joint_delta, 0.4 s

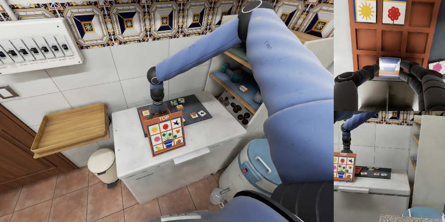R joints 104 26 -127 107 -57 3 -107, 714 -123 63, 0 0 -100, 8 -100 1, 51, tips 0 -37 176, 15 36 178, -15 36 178. Torso joints 797. Base. Camera 136 -26 764, 68 -18 -72, -25 -97 0

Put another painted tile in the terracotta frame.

R496499499499502496500486t500507498i500495499m500494499 B500500500
